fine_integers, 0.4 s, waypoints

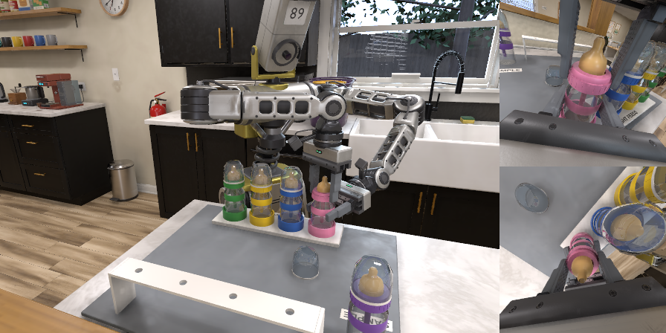R 452 -100 128, 0 -1 -100, -99 -12 0, 54. L 453 -107 79, 12 -98 -18, -99 -13 0, 55. Base. Camera 1025 -578 450, -85 42 -33, 45 90 -2
45226,-9980,12770,23464,-20775,73,5432,45303,-10686,7856,14393,-12691,12059,5466,0,0,0

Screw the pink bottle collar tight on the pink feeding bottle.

45244,-9919,12673,23373,-20901,79,6632,45385,-10727,7920,14378,-12579,12176,6766,-6,-8,-5
